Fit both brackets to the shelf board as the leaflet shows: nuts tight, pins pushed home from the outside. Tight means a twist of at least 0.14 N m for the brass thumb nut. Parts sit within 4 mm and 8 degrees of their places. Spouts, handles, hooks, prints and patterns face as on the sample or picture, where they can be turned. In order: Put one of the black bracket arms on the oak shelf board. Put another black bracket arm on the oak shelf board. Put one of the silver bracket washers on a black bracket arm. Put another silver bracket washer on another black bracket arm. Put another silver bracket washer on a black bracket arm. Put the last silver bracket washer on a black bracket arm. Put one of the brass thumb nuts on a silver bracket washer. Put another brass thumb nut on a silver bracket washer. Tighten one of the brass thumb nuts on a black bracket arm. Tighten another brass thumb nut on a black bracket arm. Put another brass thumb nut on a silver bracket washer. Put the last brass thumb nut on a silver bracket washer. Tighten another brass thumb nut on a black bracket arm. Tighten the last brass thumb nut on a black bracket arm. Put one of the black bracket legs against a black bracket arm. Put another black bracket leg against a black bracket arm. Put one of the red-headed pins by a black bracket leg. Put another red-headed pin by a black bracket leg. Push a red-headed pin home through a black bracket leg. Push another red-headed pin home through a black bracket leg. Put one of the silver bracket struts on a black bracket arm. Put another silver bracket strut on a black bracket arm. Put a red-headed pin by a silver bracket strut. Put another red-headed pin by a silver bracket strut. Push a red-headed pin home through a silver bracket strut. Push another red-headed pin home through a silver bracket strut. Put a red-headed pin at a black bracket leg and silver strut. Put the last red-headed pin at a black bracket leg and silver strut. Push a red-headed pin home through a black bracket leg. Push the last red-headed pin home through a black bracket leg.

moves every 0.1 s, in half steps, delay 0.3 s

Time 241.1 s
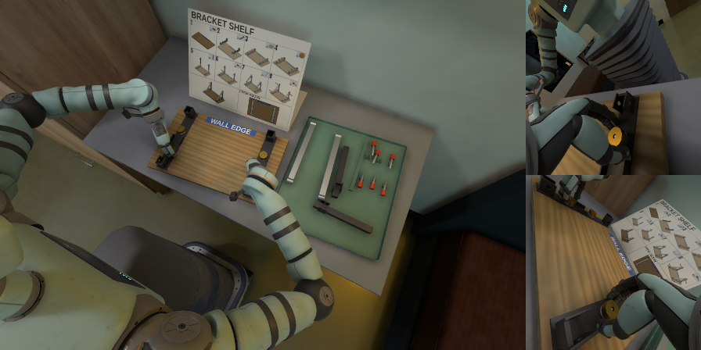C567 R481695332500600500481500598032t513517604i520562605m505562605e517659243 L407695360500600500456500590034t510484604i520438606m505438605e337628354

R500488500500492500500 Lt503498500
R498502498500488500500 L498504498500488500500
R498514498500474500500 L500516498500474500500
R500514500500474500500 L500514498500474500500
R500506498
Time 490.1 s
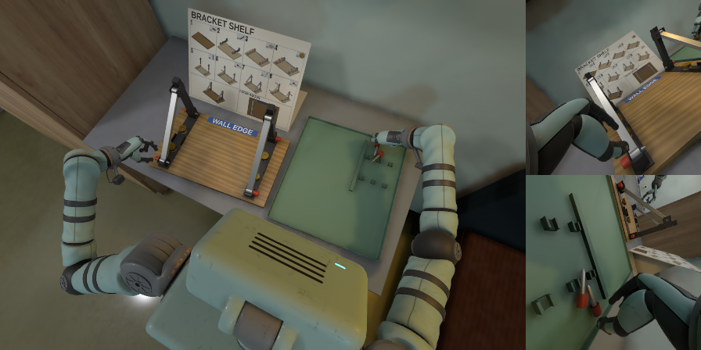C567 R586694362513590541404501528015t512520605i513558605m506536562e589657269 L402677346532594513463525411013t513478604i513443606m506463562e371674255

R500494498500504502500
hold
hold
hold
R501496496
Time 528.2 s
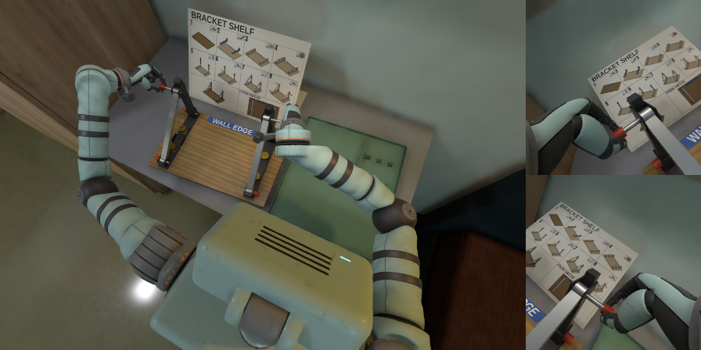C567 R505658360484593532531474591003t512528604i514550605m505538553e565648286 L410658397536593512463526411004t513473604i514452605m506462552e379658307

R492498497 L507496493
R494496497
L503496494
R497496495
Rt505521491
hold
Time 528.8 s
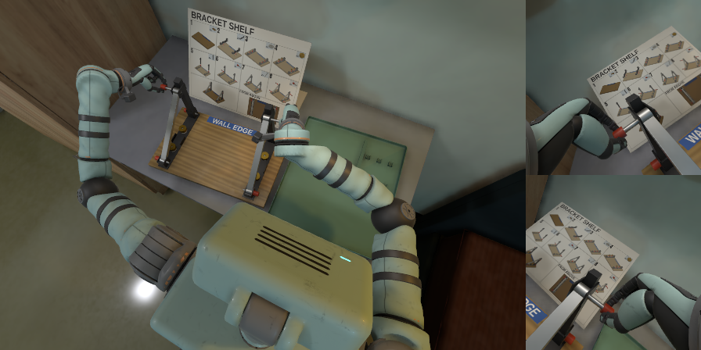C567 R505658360484593532531474591003t512528604i514550605m505538553e565648286 L410658396536593512463526411004t513473604i514452605m506462552e379658307

hold
hold
R496496497
R494498499
R494498499
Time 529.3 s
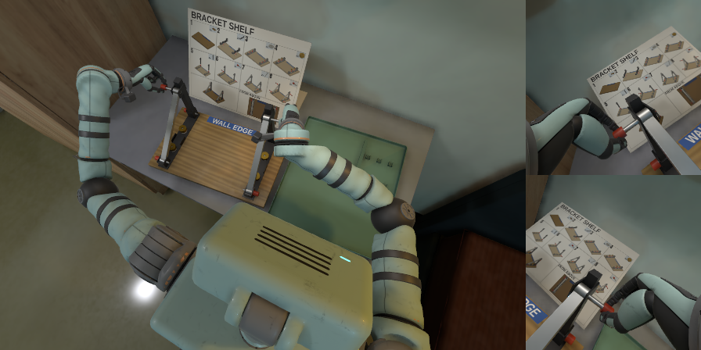C567 R505658360484593532531474591003t513528604i514550605m505538553e564648286 L410658396536593512463526411004t513473604i514452605m506462552e379658306

R494496497
hold
hold
hold
hold
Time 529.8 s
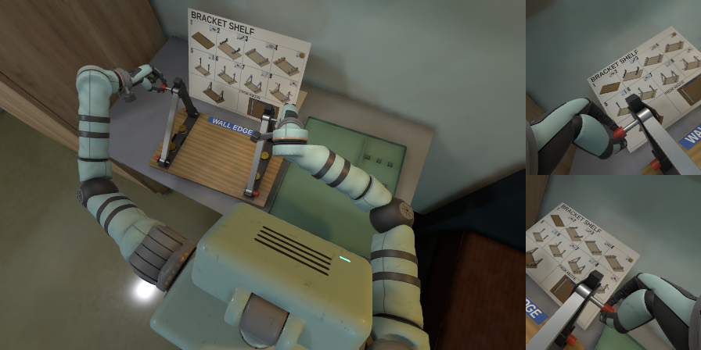C567 R504658360484593532531474591003t513528604i514550605m505538553e564648286 L410658396536593512463526411004t513473604i514452605m506462552e379658307

hold
R499496496
R501496496t504516494i502483493 Lt503483494i503516493
Rt501505498i500494498 Lt501494498i501505498
Rt500499500i500501500 Lt500501500i499500500
Rt500499500 Li498500500
Rt500499500i500502500 Lt500502500i499499500
R501498496t500498500i500502500 Lt500502500i500499499
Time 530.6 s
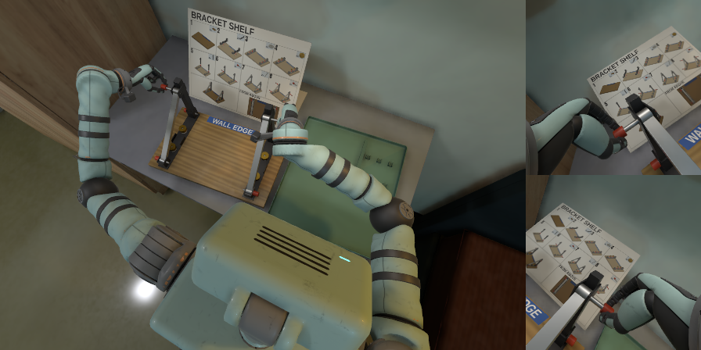C567 R504658360483593532531474591005t513527604i514550605m505538553e564648286 L410658396536593512463526411004t513473604i515450605m506462552e379658307

Rt500496500i500504500 Lt500505500i500495499m500500501
Li500494499m500503503
Rt500498500i500503500m500499503 Lt500502500m500503505
Rm500500505 Li499498501m499500506
R503496496i499501500m500500505 L498496498m499499506
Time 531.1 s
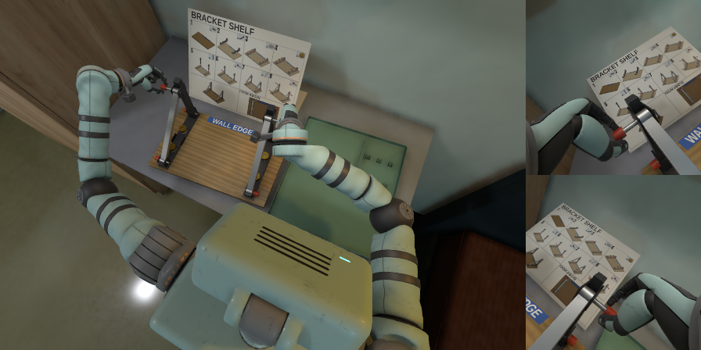C567 R504658360483593532531474591010t513523604i514554605m505538553e564648286 L411658396536593512463526411011t512477604i513447605m506462553e379658307

R515496492m500500505 L483496503t500500501i500500501m500500503
R526498486m500499504 L469496507m500500503
R527500480m500500502 L468498495
R520502477500500498500m500500502 L476502482
R508502477 L487502482m500500501
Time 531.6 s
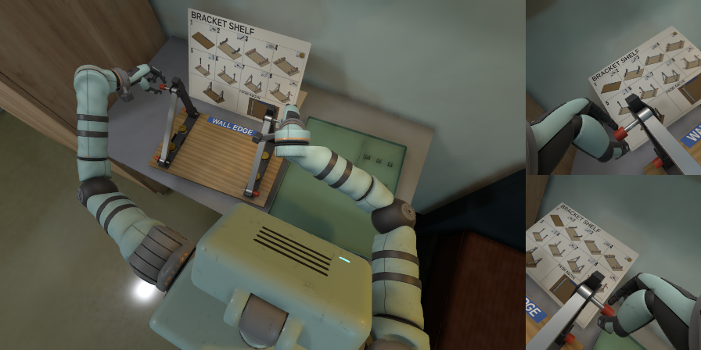C567 R506658359483593532531474591012t513522604i513557606m506537559e565648286 L408658397536593512463526411013t512479604i513443606m505464560e379658307

R497502479 L496498487
R496500485m500500501
L501496496
R501498496m500499501
hold
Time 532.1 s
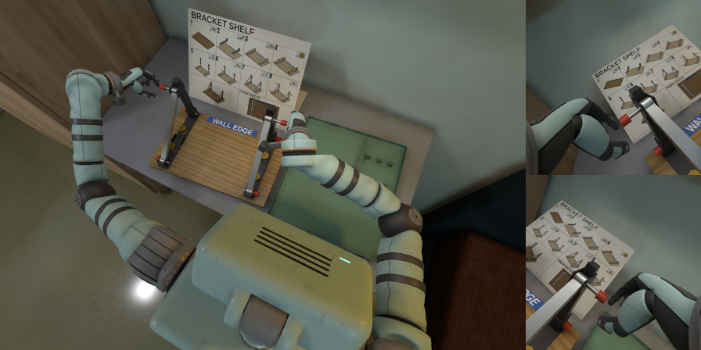C567 R509660354484593532531474591012t513522604i513557606m506537561e569651284 L403659395536593512463526411013t512479605i513443606m505464562e378658305

hold
R501496496
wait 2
R498496498 L505496493
R492494497 L510496489
R488494500 L514496490
R484496502 L516496488
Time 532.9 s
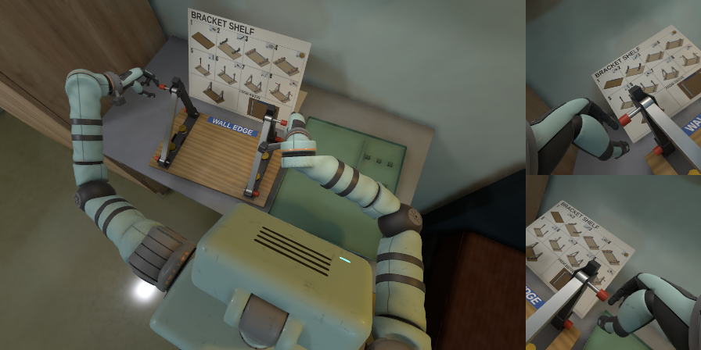C567 R508660354484593532531474591012t513522604i513557606m506536562e569652283 L403659395536593512463526411013t512479605i513443606m505464562e378658304

R481496503 L520496487
R479494503 L522494487e504510501
R477494503 L524492488
R477494505e480486509 L524492488i500501499
R475492504 L522494487
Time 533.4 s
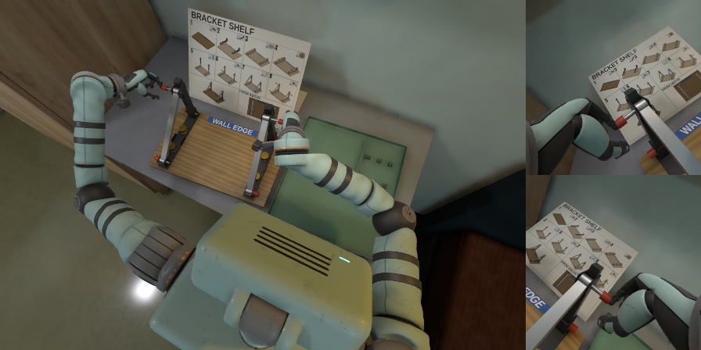C567 R504659355484593532531474591012t513522604i512557605m506536562e566651285 L407659392535593512463526411013t512479605i512442606m505464562e377659303

R475492502 L522496487i501501499
R482494501 L516496488i501501500
R488496500 L513494492i501502500
R488496498i501501500 Li501504500
hold
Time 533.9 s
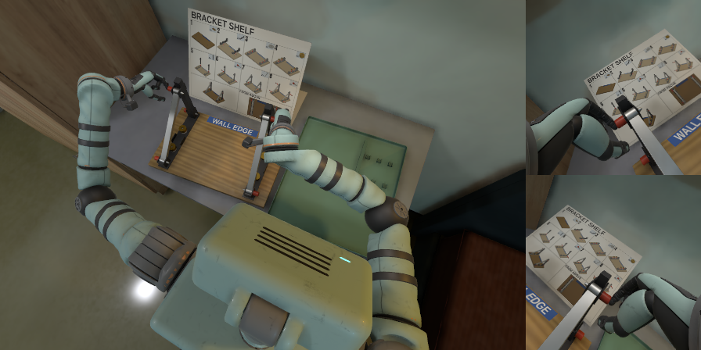C567 R499658357485594532532474591011t513522604i512556605m506536562e561648287 L412659390535593512463526411014t512479605i512441605m505464562e377661302

Ri501502500 Li502505500
Li502505499
Li502506499
hold
Ri502503501 Li502506499
Li502507499
R492494497 L507492493
R514488490500498502500 L488486502500502498500i503508499
R537476485500500500500e535484493 L466474513500500500500
R551456486e543470495 L457454520i501503499
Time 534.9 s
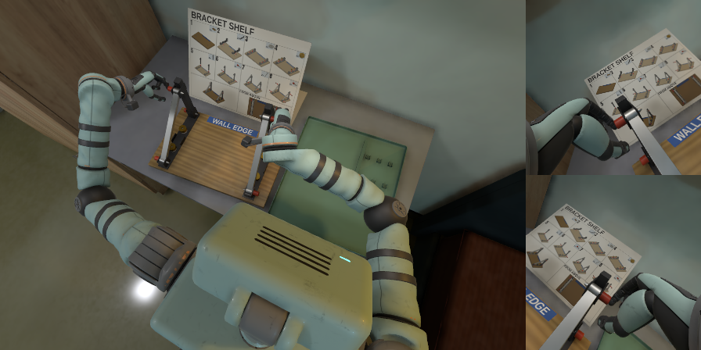C567 R499658357486594532532474591011t513522604i512556605m506536562e560648287 L413659390535593512464526410014t512479605i512441605m505464562e377661302

R550442488500500500500i499499500 L462440521i499497501
R538446492 L475446518i498495501
R523458495 L484458512
R512474498 L489476504502498500500
R507486497 L494488499
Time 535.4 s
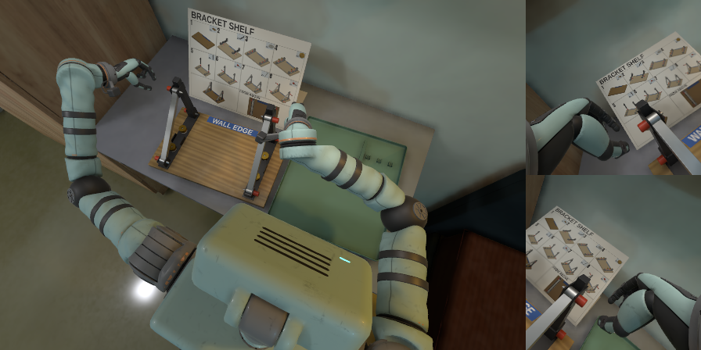C567 R509649355485594532533474591012t513522604i514558606m506536562e568644286 L404649395536593512464525410011t512479605i514446605m505464562e377653306

L500492498
hold
hold
hold
hold
